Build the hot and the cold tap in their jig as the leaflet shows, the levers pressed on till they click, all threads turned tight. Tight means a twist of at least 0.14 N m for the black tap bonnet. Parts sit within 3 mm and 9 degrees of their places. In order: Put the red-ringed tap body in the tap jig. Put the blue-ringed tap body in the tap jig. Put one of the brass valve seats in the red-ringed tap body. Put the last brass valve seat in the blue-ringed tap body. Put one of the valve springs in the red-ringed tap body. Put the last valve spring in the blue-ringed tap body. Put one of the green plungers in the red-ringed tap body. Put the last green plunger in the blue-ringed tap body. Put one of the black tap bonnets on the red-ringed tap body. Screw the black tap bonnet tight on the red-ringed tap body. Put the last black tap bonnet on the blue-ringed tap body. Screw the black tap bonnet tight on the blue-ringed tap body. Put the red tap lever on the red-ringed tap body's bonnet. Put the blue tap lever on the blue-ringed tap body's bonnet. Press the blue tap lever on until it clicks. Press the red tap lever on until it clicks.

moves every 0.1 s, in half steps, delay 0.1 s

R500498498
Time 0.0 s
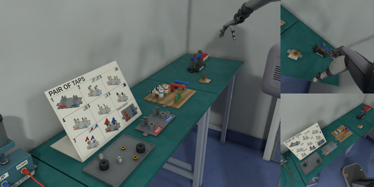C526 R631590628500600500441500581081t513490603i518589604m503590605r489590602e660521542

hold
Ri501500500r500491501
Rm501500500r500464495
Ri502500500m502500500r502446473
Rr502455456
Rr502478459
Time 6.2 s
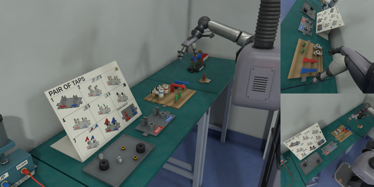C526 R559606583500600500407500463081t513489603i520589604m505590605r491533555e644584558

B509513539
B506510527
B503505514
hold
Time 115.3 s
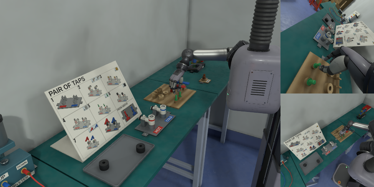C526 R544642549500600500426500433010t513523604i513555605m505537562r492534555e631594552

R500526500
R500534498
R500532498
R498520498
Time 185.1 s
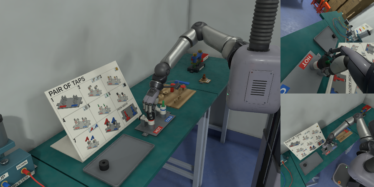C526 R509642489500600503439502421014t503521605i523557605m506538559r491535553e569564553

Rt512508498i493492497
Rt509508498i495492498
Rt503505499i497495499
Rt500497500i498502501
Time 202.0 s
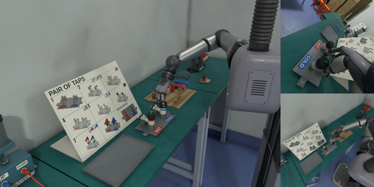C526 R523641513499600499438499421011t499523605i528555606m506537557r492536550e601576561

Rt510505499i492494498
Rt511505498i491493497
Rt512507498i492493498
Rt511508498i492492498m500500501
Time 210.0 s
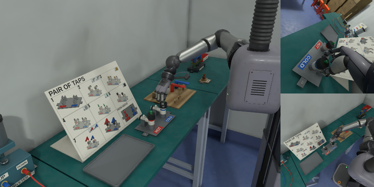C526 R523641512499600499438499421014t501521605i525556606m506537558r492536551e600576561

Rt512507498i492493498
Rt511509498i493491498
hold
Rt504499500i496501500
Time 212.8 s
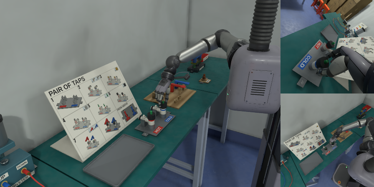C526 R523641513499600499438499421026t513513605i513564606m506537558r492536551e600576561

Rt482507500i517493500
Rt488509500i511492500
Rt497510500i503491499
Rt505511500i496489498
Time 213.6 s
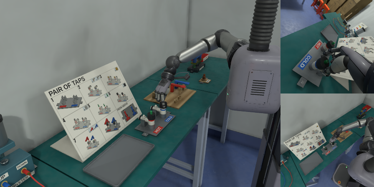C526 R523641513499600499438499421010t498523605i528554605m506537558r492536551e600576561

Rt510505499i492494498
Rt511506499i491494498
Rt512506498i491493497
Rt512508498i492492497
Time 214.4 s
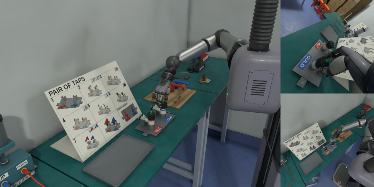C526 R523641513499600499438499421019t514517605i513561606m506537558r492536551e600576561

Rt500495500i499504500
Rt494497500i505503500
Rt487501500i513499500
Rt482505500i517494500
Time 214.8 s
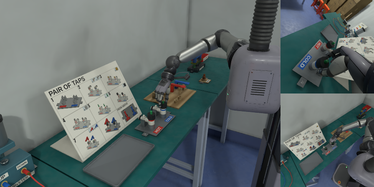C526 R523641513499600499438499421026t511513605i514564606m506537558r492536551e600576561

Rt484508499i514493500
Rt493509499i506491499
Rt502511500i498490499
Rt508512500i494488498
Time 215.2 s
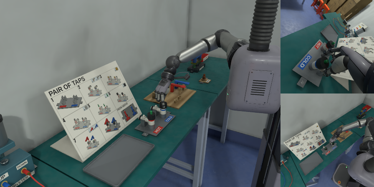C526 R523641513499600499438499421014t495520604i530556606m506537558r492536551e600576561

Rt509507500
Rt509505500i495493498
Rt509505500i494493498
Rt510505499i493494497
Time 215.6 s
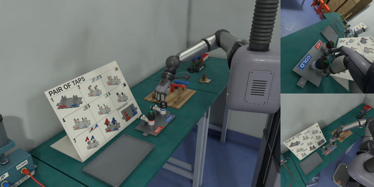C526 R523641513499600499438499421011t499523605i528554606m506537558r492536551e600576561

Rt511505499i492494497
Rt512505498i491494497
Rt512507498i491493498
Rt511508498i492492498
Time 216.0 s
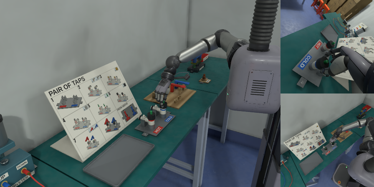C526 R523641513499600499438499421017t505518604i520558605m506537558r492536551e600576561

Rt510510498
Rt505499500i496501500
Rt503496500i498503500
Rt501495500i499505500
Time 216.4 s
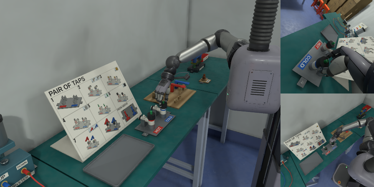C526 R523641513499600499438499421021t514516605i512561606m506537558r492536551e600576561

Rt497496500i503503500
Rt489499500i509501500
Rt483504500i515496500
Rt483508500i516493500
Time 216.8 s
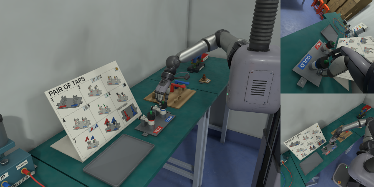C526 R523641513499600499438499421026t508512605i518564606m506537558r492536551e600576561

R500500498t490509500i510492500
Rt499510500i502490499
Rt506512500i495489498
Rt508511500i494489498
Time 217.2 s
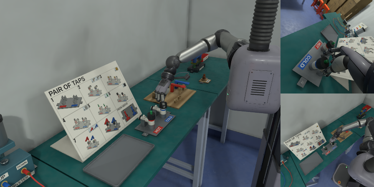C526 R523641513499600499438499421012t496522605i530555606m506537558r492536551e600576561

Rt508506500i494492498
Rt509504500i494493498
Rt509504499i492493497
Rt510504499i491493498
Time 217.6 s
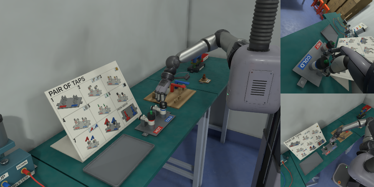C526 R523641512499600499438499421011t499523605i527555606m506537558r492536551e600576561

Rt511505498i491493497
Rt512506498i492493498
Rt512508498i493492498
Rt510509498i494491498
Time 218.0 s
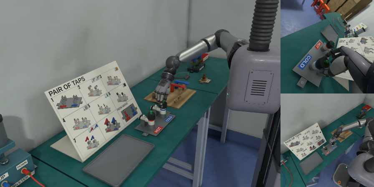C526 R523641512499600499438499421018t507518604i518559606m506537558r492536551e600576561

Rt508510498
Rt503498500i497502500
Rt501495500i499505500
Rt499495500i501505500
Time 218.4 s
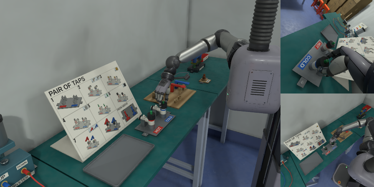C526 R523641513499600499438499421021t514516605i512561606m506537558r492536551e600576561

Rt493497500i507502500
Rt485501500i513498500
Rt482506500i517493500
Rt486508500i512492500
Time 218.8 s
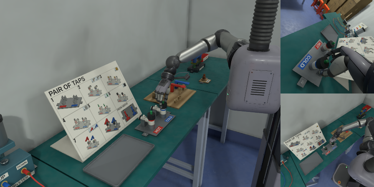C526 R523641513499600499438499421025t505513605i521563606m506537558r492536551e600576561

Rt495510499i505491499
Rt503512500i497490499
Rt508512500i494489498
Rt509507500i494492498
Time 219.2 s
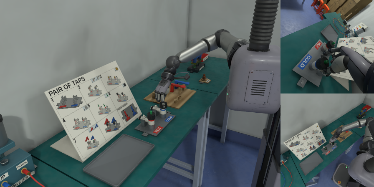C526 R523641513499600499438499421010t496523605i529554606m506537558r492536551e600576561

Rt509505500
Rt509505500i493493498
Rt510505499i492493497
Rt511505499i491493498
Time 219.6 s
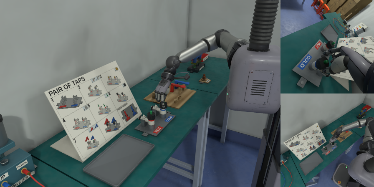C526 R523641512499600499438499421012t500522605i526556606m506537558r492536551e600576561

Rt512506498i491493497
Rt512507498i492492497
Rt511509498i493491498
Rt509510498
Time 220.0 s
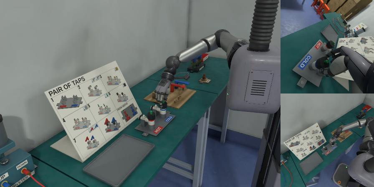C526 R523641513499600499438499421019t509517605i516559606m506537558r492536551e600576561

Rt504499500i497501500
Rt502496500i499504500
Rt500495500i499504500
Rt496496500i504503500
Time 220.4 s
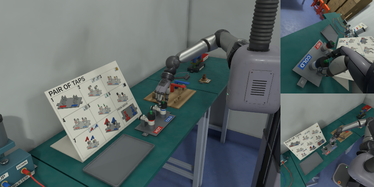C526 R523641513499600499438499421023t514515605i512563606m506537558r492536551e600576561

Rt488499500i511500500
Rt483504500i517495500
Rt483508499i515493499
Rt491509499i508492499
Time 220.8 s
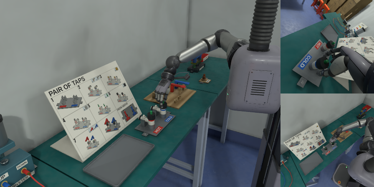C526 R523641513499600499438499421023t501514605i525562606m506537558r492536551e600576561

Rt500511500i500490499
Rt507512500i495489498
Rt509508501i494491499
hold
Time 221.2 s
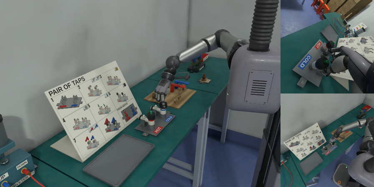C526 R523641513499600499438499421010t497523605i529554605m506537558r492536551e600576561

Rt509505500i494493498
Rt510505499i493493497
Rt511505498i491494497
Rt512506498i491494497
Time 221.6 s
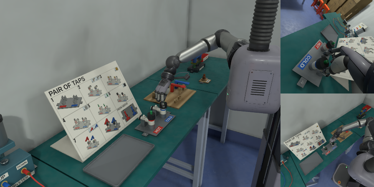C526 R523641513499600499438499421013t500521605i526556606m506537558r492536551e600576561

Rt512507498i491493498
Rt512508498i493492498
Rt510509498i494491498
Rt505499500i495500500
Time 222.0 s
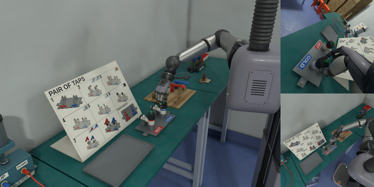C526 R523641513499600499438499421019t510517604i515560606m506537558r492536551e600576561

Rt503497500i497502500
Rt502495500i499504500
Rt499496500i502504500
R500500498t491498500i508502500
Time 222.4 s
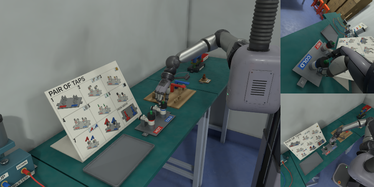C526 R523641513499600499438499421024t514514604i512563606m506537558r492536551e600576561

Rt484503500i515497500
Rt482507500i517493500
Rt488509500i511492500
Rt497510500i503491499
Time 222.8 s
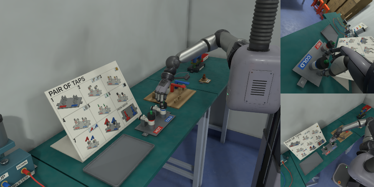C526 R523641513499600499438499421021t497516605i528560606m506537558r492536551e600576561

Rt505512500i496489499
Rt508511500i494489498
Rt509506500i495492498
Ri494493498
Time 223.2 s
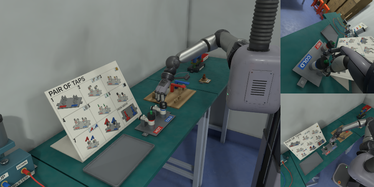C526 R523641513499600499438499421009t497524605i529554606m506537558r492536551e600576561

Rt509504500i493493498
Rt510505499i492494498
Rt511505498i491494497
Rt512506498i491493497
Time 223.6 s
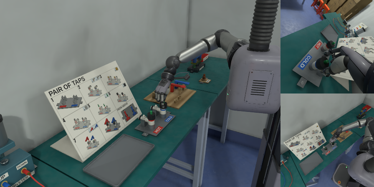C526 R523641512499600499438499421014t501521605i524557606m506537558r492536551e600576561

Rt512507498i492492497
Rt511509498i494491498
Rt509510498i496491498
Rt504499500i497502500
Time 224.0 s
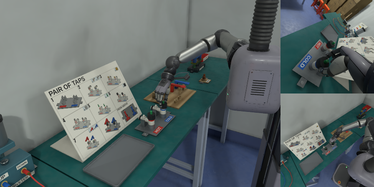C526 R523641513499600499438499421019t512517605i514560606m506537558r492536551e600576561

Rt502495500i498504500
Rt500495500i500504500
Rt494497500i505503500
Rt487501500i513499500
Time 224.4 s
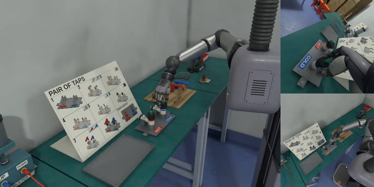C526 R523641513499600499438499421025t514513605i512564606m506537558r492536551e600576561

Rt482505500i517495500
Rt484508499i514493500
Rt493509500i506491500
Rt502511500i498490499
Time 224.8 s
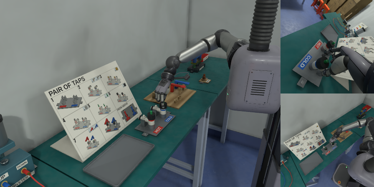C526 R523641513499600499438499421018t495518604i530559606m506537558r492536551e600576561

Rt508512500i494488498
Rt509508500i494491498
Rt508505500i494492498
Rt509504500i494493498
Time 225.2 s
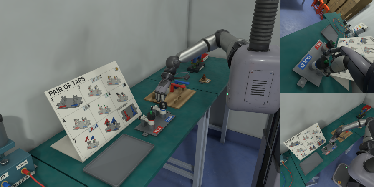C526 R523641513499600499438499421010t498524605i528554606m506537558r492536551e600576561

Rt510505499i493493497
Rt511505499i492494497
Rt511506498i491493497
Rt512507498i492493498
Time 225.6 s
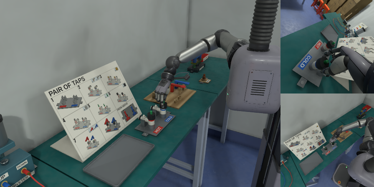C526 R523641513499600499438499421015t503520605i523557606m506537558r492536551e600576561

Rt511508498i493492498
Rt510509498i495491498
Rt504499500i495501500
Rt502496500i497503500
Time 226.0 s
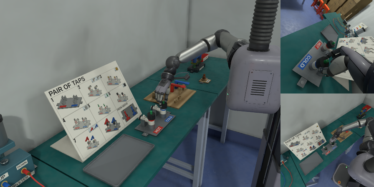C526 R523641513499600499438499421019t513517605i514560606m506537558r492536551e600576561

Rt501495500i499505500
Rt497496500i502504500
Rt490499500i510501500
R500500498t484504500i516496500
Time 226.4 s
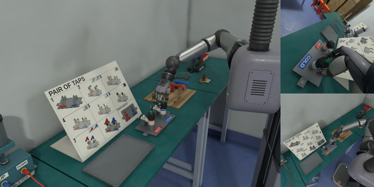C526 R523641513499600499438499421026t513512605i513565606m506537558r492536551e600576561

Rt483508500i517493500
Rt489509500i509492500
Rt498510500i501490499
Rt506512500i495489498
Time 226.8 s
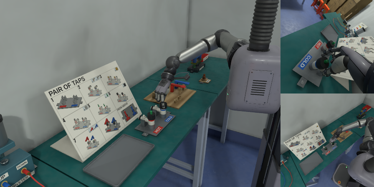C526 R523641513499600499438499421016t495519605i530558606m506537558r492536551e600576561

Rt508511500i494489498
Rt509506500i494492498
Rt509505500i494492498
Rt510504499i493493497
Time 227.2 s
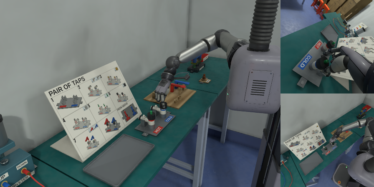C526 R523641513499600499438499421010t498523605i528555606m506537558r492536551e600576561

Rt511505499i492493497
Rt511505498i491493497
Rt512507498i491493498
Rt511508498i492492498
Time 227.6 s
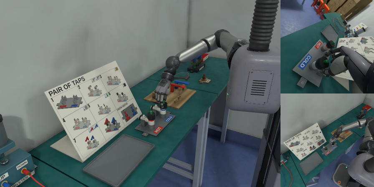C526 R523641512499600499438499421017t504519604i521558606m506537558r492536551e600576561

Rt511509498i494491498
hold
Rt503498500i497502500
Rt501495500i498505500
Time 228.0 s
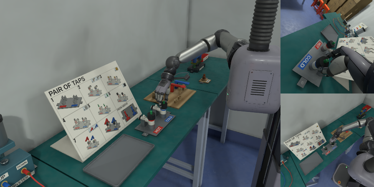C526 R523641513499600499438499421019t514517604i513560606m506537558r492536551e600576561

Rt499495500i500505500
Rt493497500i507502500
Rt486501500i514498500
Rt482506500i517493500
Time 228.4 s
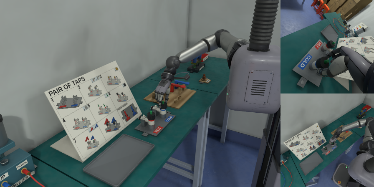C526 R523641513499600499438499421026t511513605i515564606m506537558r492536551e600576561

Rt486508500i512492500
Rt495510500i505491500
Rt504512500i498490499
Rt508512500i494489498
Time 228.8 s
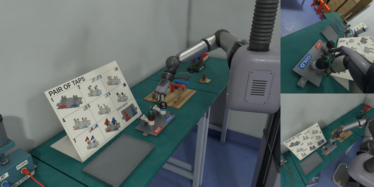C526 R523641513499600499438499421013t495521605i530556606m506537558r492536551e600576561

Rt509507500i494492498
hold
Rt509504499i493493497
Rt510505499i493494497
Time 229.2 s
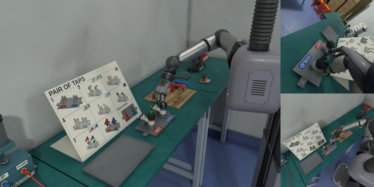C526 R523641512499600499438499421011t499523605i528555606m506537558r492536551e600576561

Rt511505498i491494497
Rt512506499i492494498
Rt512507498i492493498
Rt511509498i493491498
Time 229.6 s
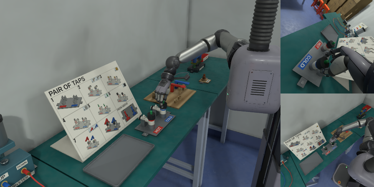C526 R523641513499600499438499421018t506518605i520559606m506537558r492536551e600576561

Rt509510498
Rt505499500i496501500
Rt502496500i498504500
Rt501495500i499504500
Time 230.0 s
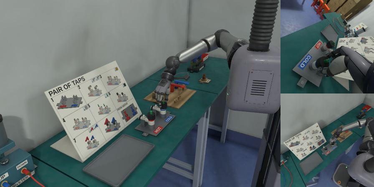C526 R523641513499600499438499421021t514516605i512561606m506537558r492536551e600576561

Rt496496500i504503500
Rt488500500i511500500
Rt482505500i516495500
Rt483508499i515493500
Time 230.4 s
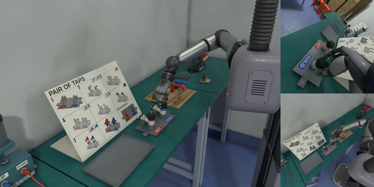C526 R523641513499600499438499421026t507512605i519564606m506537558r492536551e600576561

Rt491509500i508492500
Rt501510500i500490499
Rt507512500i494488498
Rt510508500
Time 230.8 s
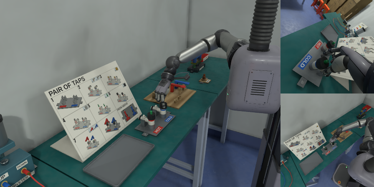C526 R523641513499600499438499421011t496522605i529554606m506537558r492536551e600576561

Ri494493498
Rt509504500
Rt509505499i493493497
Rt510505499i492494497
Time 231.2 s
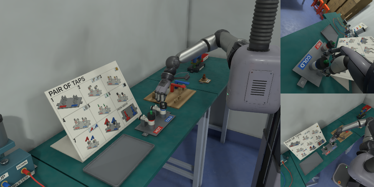C526 R523641512499600499438499421012t500522605i527555606m506537558r492536551e600576561

Rt511506498i491494497
Rt512507498i492493498
Rt512508498i493492498
Rt510509498i494491498
